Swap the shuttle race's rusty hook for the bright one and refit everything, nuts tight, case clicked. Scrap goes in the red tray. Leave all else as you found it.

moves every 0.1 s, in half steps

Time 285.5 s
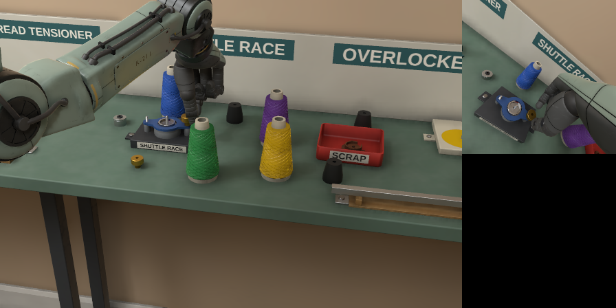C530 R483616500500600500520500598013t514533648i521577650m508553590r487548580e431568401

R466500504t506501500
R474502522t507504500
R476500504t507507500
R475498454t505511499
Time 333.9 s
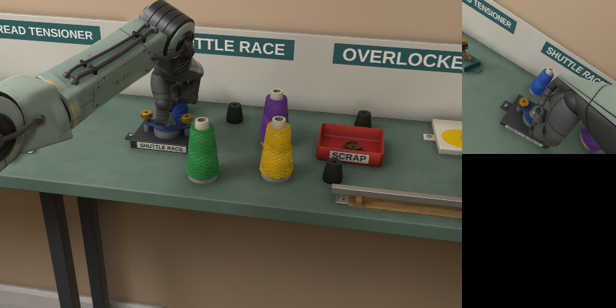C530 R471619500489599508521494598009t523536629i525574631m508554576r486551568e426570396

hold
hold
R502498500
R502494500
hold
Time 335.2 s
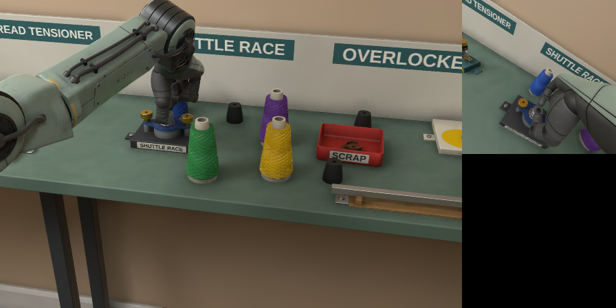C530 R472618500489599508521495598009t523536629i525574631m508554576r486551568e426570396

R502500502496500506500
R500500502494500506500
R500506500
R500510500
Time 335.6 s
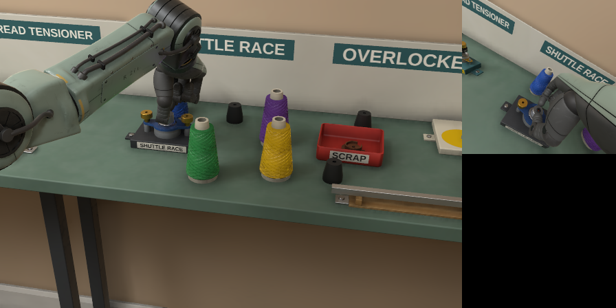C530 R472619500485599505521498598009t523536629i525574631m508554576r486551568e428569398

R500508500
hold
hold
hold
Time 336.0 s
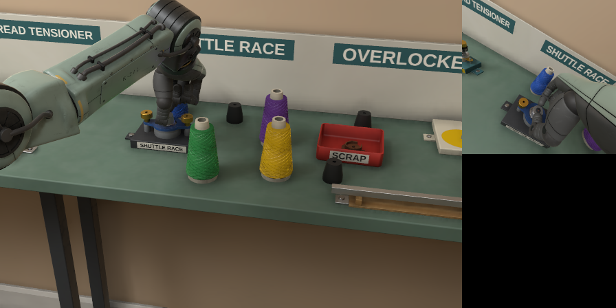C530 R471619500485599505521498598009t523535629i525574630m508554576r486551568e428569398

hold
R502500500
R502496500
R502494500
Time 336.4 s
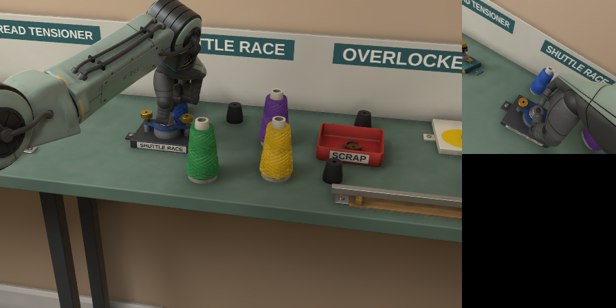C530 R472619500485599505521498598009t523535629i525574630m508554576r486551568e428569398

R500496500502498500500
hold
hold
hold
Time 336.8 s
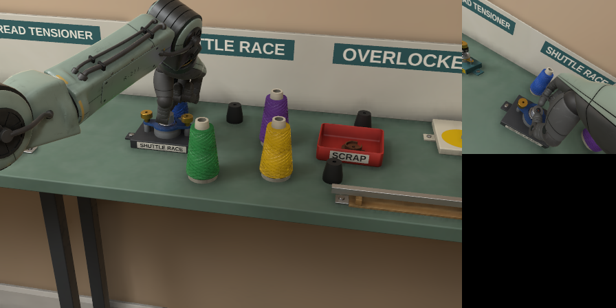C530 R472618500485599506520497598009t523535629i525574631m508554576r486551568e428569397

hold
Ri501491496
hold
hold
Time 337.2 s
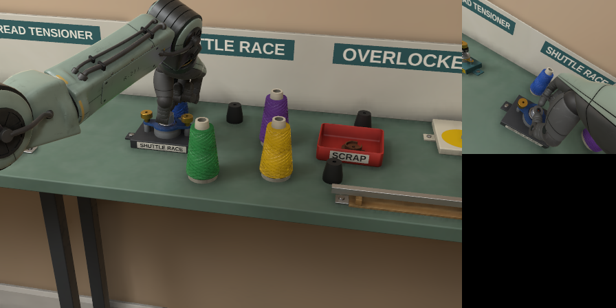C530 R472618500485599506520498598009t523535629i524574631m508554576r486551568e428569397

R502500502496500502500
R502500502494500504500
R500504502
R500510502
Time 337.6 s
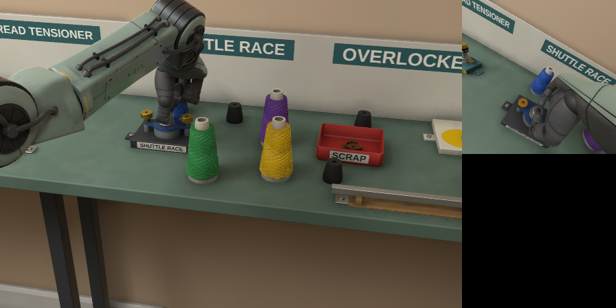C530 R472619500483599503520500598009t523535629i524574631m508554576r486551568e429569399

hold
hold
hold
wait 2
R502506500t501517492i502485493m500500502r500500501
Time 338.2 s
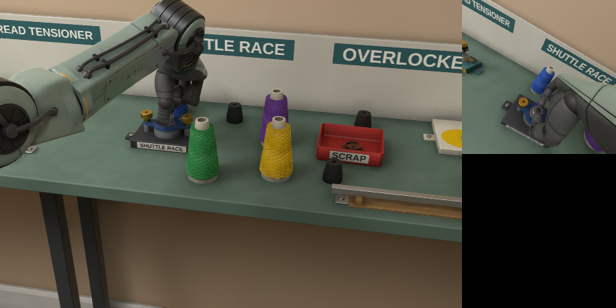C530 R472620500483599503520500598009t523535629i524574631m508554576r486551568e429569399

R502512500t502526486i504477487
R500518500t503529483i506474484m500500501
R500524500m500500499
R500530502t503529484i505473483r500500499
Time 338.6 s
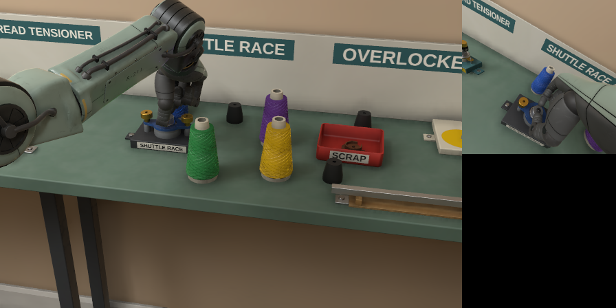C530 R472620500484599504520499598009t523535629i524574630m508554577r486551568e429569399

R502534502
R502534502
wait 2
R500528502
R500520502
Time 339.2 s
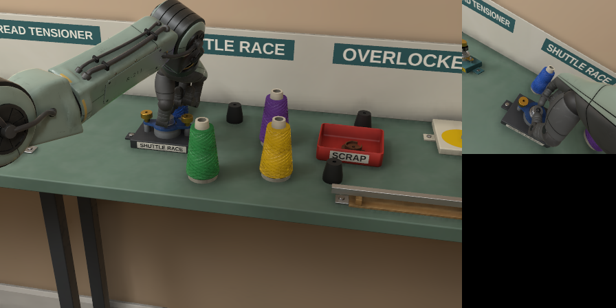C530 R472620500484599504520499598009t524535629i525574630m508554576r486551568e429569399

R500514502
R500506502
R500500502
R500496502
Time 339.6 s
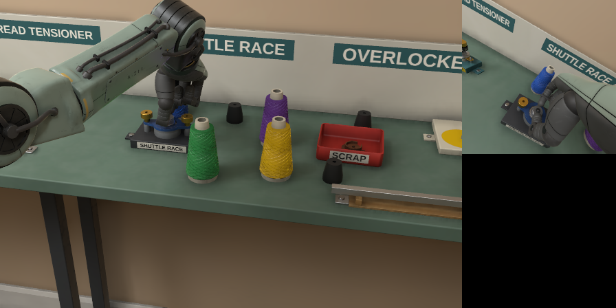C530 R472620500483599503520501598009t523535630i525573631m508554576r486551568e429569399

R500494502
hold
R500496500
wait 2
Rt501516492i502486492
Rt501500500i500499500
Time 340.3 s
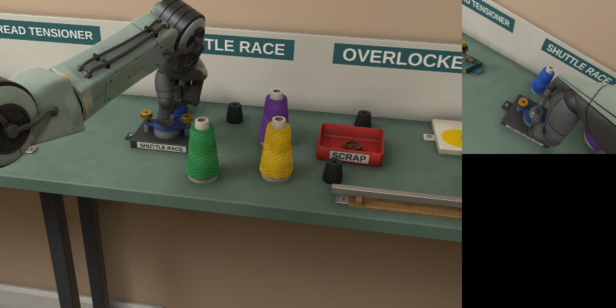C530 R472619500483599503520501598009t523535631i524572632m508554576r486551568e429569399

Rt500499500i500501500
hold
Rt500499500i500502500
Rt500498499i500505499m500499504r500499504
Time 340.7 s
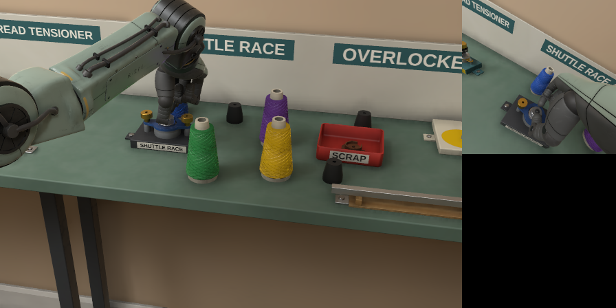C530 R472619500483599503520500598011t523534631i524573632m508554576r486551568e429569399

Rt499495499i499508499m500500507r500499506
Rt499493499i498509499m500500507r500499506
Rt500495499m500500507r500499506
Rt500499499m500499506r500499506
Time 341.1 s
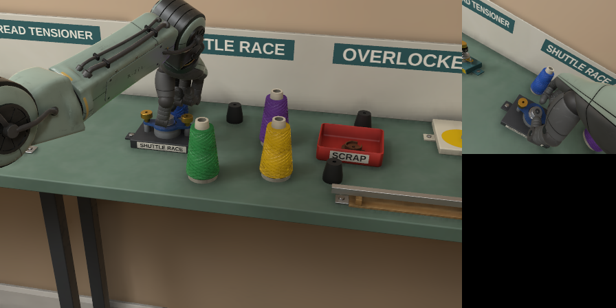C530 R472619500483599503520500598021t522528629i523582631m508553583r487550574e429569399

Ri500501500m500499505r500499505
hold
R500494500
R500482500
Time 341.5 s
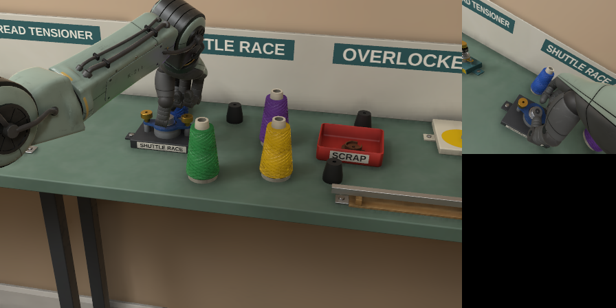C530 R472619500483599503520500598021t522528628i523584631m508552589r487549580e429569399

R500466500
R500452500
R500436500t500497500i500504500
R500418500502502498500t499493502i499507501
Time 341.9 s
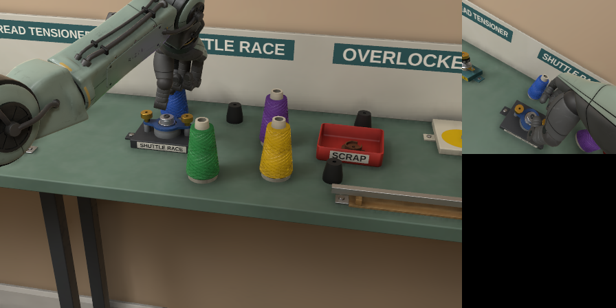C530 R472608500484599503520500598022t522528628i523585631m508552589r487549580e430568400

R500416500508502493500t496491508i498509507
R498426498511500489500t495490513i497508511
R496444496515500485500t498490515i498510516
R496460496521502480500t501491511i500506511
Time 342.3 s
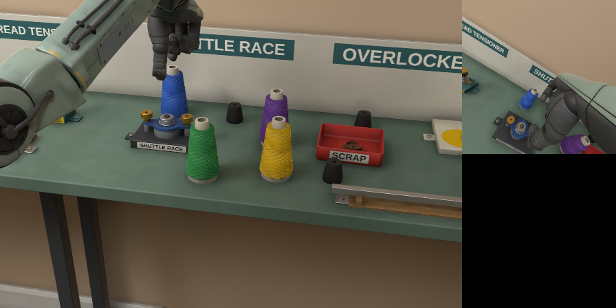C530 R472593500490599510521492597038t518517640i520596641m508552589r487549580e428569398

R496472496524502478500t503493506i500508506
R496476494526502476500
R496480494524502476500t500497501
R496484496521502480500
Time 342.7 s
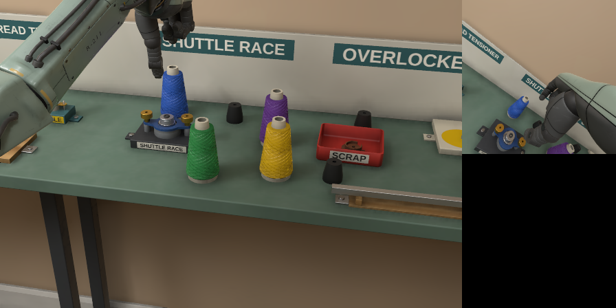C530 R472585500510595530519468593052t521508649i519606650m508552589r487549580e420572388

R498488498515502485500t499499500
R498492498509502489500
R498496500506500496500
R500500500
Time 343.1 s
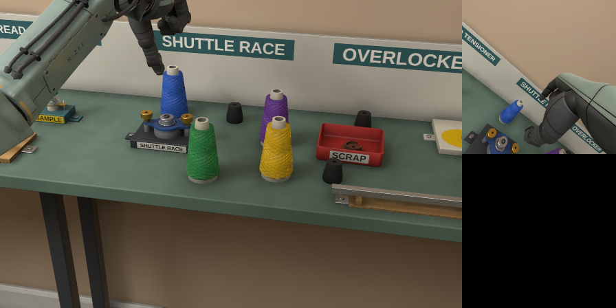C530 R471583500518591538516459590053t520507649i519606650m508552589r487549580e416573383

hold
hold
hold
hold
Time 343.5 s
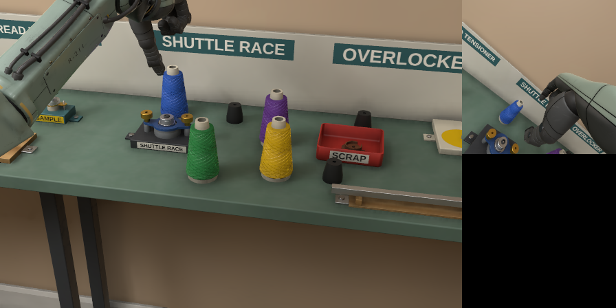C530 R471583500518591538516459590053t520507649i519606650m508552589r487549580e416573383

hold
hold
hold
hold
